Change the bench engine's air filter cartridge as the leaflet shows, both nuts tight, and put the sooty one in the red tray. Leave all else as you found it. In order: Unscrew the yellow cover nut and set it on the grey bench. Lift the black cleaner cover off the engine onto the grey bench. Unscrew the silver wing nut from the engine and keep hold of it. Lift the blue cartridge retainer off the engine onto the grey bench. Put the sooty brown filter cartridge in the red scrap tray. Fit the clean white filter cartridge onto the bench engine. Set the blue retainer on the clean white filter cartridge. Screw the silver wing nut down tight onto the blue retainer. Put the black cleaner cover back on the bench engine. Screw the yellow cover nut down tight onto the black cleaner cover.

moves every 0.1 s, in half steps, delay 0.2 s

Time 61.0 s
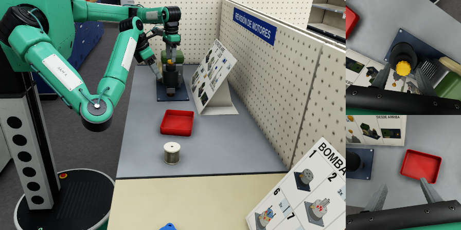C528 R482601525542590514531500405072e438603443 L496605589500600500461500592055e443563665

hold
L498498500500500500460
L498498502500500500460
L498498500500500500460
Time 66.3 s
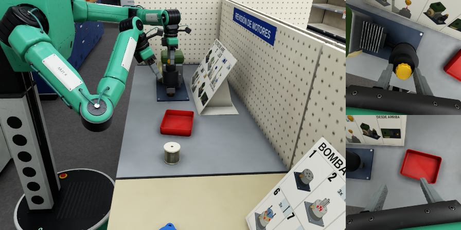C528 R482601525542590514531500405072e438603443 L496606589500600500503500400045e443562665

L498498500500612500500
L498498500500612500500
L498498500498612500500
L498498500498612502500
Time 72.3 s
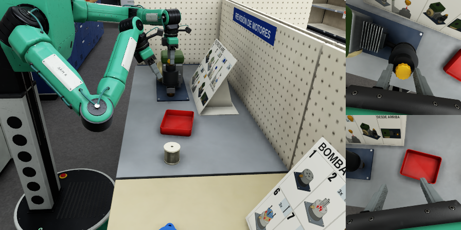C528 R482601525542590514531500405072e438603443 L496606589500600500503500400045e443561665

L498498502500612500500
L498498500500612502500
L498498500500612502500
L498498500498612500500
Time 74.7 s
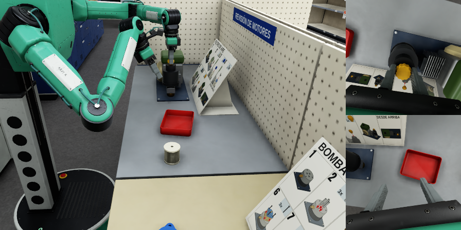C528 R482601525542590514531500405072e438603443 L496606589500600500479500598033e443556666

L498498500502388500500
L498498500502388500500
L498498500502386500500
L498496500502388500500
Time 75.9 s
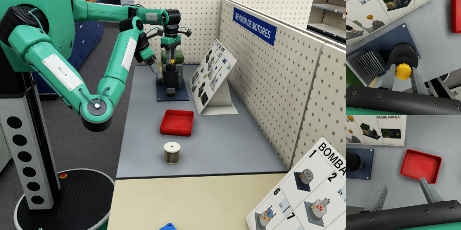C528 R482601525542590514531500405072e438603443 L496606589500600499464499407033e443561665

L498496500502388500500
L498494500502386500500
L498494500502388500500
L498494500502388500500
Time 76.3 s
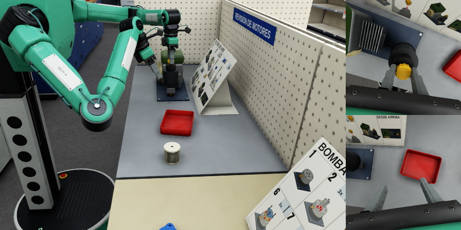C528 R482601525542590514531500405072e438603443 L496606589500600499534499406033e443563665

L498494500502388500500
L498494500502388502500
L498494500502388502500
L498494500502394500500e504502492
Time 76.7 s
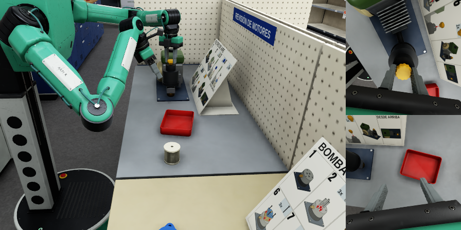C528 R482601525542590514531500405072e438603443 L496606589501600499592499461033e443566665

L498494500502432502500
hold
hold
hold
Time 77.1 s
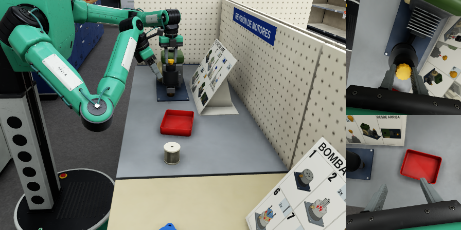C528 R482601525542590514531500405072e438603443 L496606589500600500596500529033e443567664

L498494500500546500513
L498494500500592502500
L498496500500612502500
L498500500500612502500
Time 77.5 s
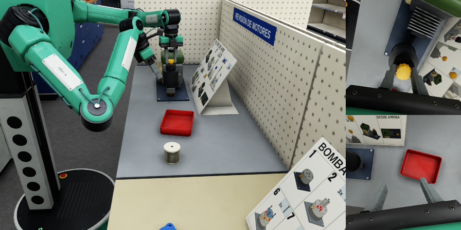C528 R482601525542590514531500405072e438603443 L496606589501600500600499510045e443566664

L498500500500612500500
L496498500500612500500
L496500502500612502500
L498498502498612502500
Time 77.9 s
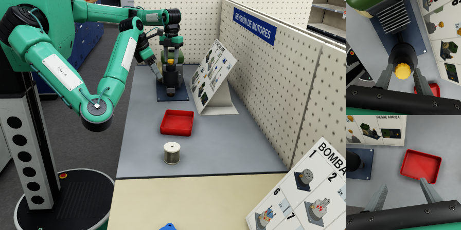C528 R482601525542590514531500405072e438603443 L496606589500600500575500433046e443563664

L498498500498612500500
L498498500498612500500
L496498500500612500500
L498498500500612500500
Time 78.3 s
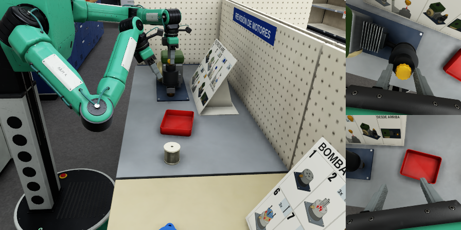C528 R482601525542590514531500405072e438603443 L496606589500600500503500400046e443561665

L498500500500612500500
L498500500498612500500
L498498500498612502500
L498496500500612502500
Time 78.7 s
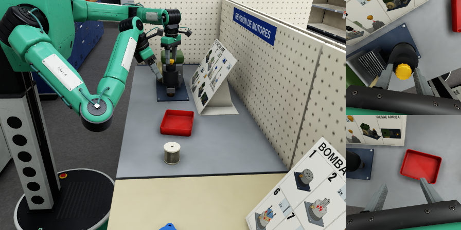C528 R482601525542590514531500405072e438603443 L496606589500600500429500430046e443560665

L498498500500612500500
L496500500498614500500
L496500500498612502500
L498498500500612500500
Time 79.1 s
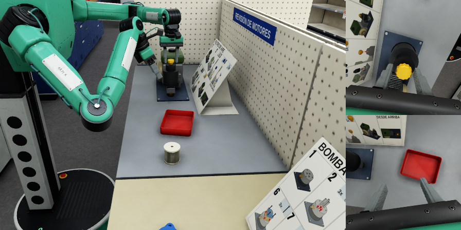C528 R482601525542590514531500405072e438603443 L496606589500600500400500504046e443558666

L498498500500612500500
L498498500500612500500
L498498500498612502500
L498498502498612502500
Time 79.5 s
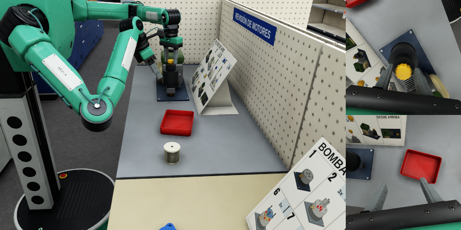C528 R482601525542590514531500405072e438603443 L496606589500600500428500569046e443557666

L498498502500612500500
L498498500500612500500
L498498500500612500500
L498498500500596500460
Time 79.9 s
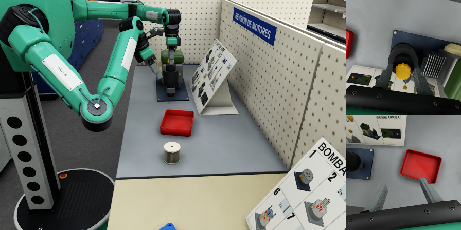C528 R482601525542590514531500405072e438603443 L496606589500600500511500599046e444556666

L496498500500520500460
L496498500500438500460
L498498500500396500490
L498498500500388500490e502502496
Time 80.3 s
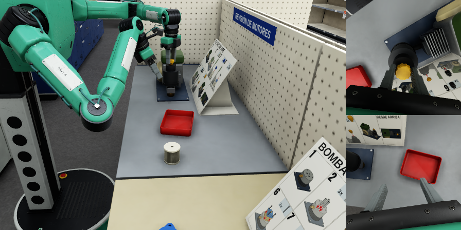C528 R482601525542590514531500405072e438603443 L496606589500600500547500588032e443555666

L498498500502388500490
L498498500502388498500
L498498500502388498500
L498498500502388500500
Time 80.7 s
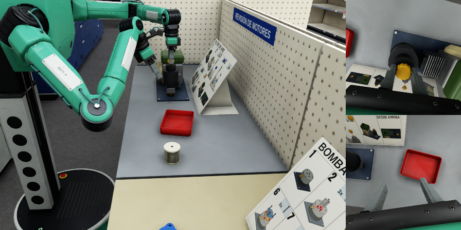C528 R482601525542590514531500405072e438603443 L496606589500600500469500595032e443556666

L498498500502388498500
L498496500502388498500
L498496500502388500500
L498496500502388500500
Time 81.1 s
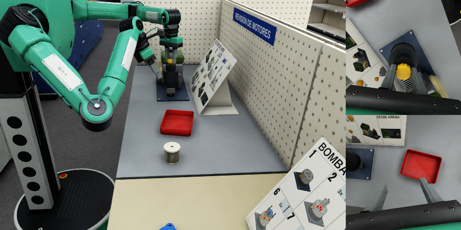C528 R482601525542590514531500405072e438603443 L496606589500600499414501551032e443557666

L498496500502388500500
L498496500502388500500
L498496500502388500500
L498496500502386500500e507500490
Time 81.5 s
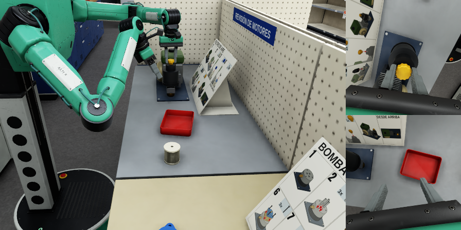C528 R482601525542590514531500405072e438603443 L496606589500600499404500472032e443559666

L498496500502388500500
L498496500502388500500
L498496500502388500500
L498496500502386500500
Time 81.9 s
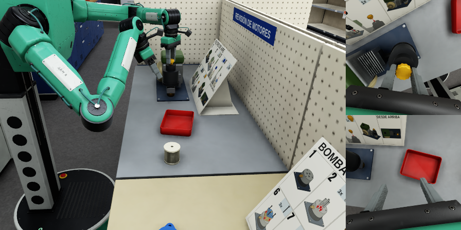C528 R482601525542590514531500405072e438603443 L496606589500600499464499407032e443561666

L498494500502388500500
L498494500502388500500
L498494500502388500500
L498494500502388500500
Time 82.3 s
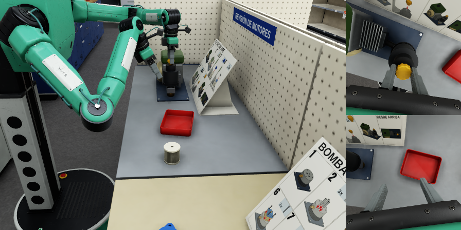C528 R482601525542590514531500405072e438603443 L496606589500600499544499410032e443563665

L498494500502388500500
L498494500502386500500
L498494500502388502500
L498494500502396502500
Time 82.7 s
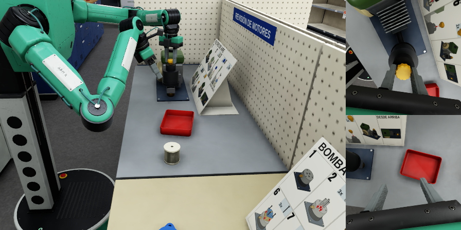C528 R482601525542590514531500405072e438603443 L496606589501600499592499461032e443565665

L498494500502434502500
L498494500502474502500
hold
hold
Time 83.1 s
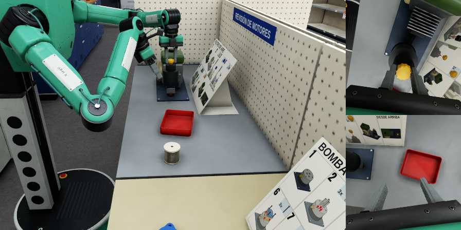C528 R482601525542590514531500405072e438603443 L496606589500600500596500530032e443567664

L498494500500546500513
L498494500500592502500
L498496500500612502500
L498500500500612502500
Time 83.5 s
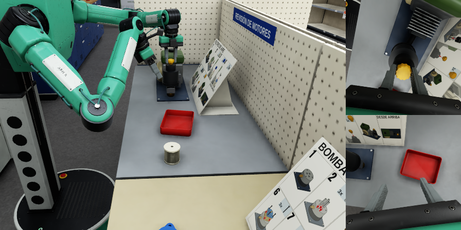C528 R482601525542590514531500405072e438603443 L496605589501600500600499510045e443566664

L498500502500612500500
L496498502500612500500
L496500500500612500500
L498498500500612500500
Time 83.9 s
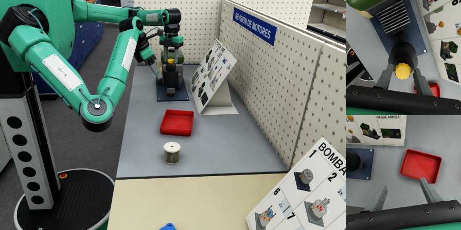C528 R482601525542590514531500405072e438603443 L497605589500600500575500434045e443563664

L498498500498612502500
L498498500498612502500
L498500500498612500500
L498498500500612500500
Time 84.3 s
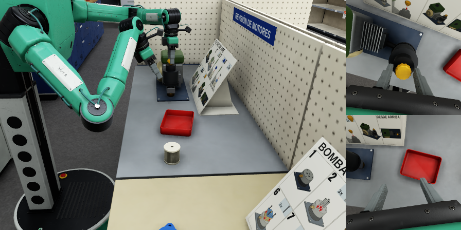C528 R482601525542590514531500405072e438603443 L496605589500600500513500401045e443562665

L496498500500612500500
L496498500500612500500
L498498502498612500500
L498498500498610502500
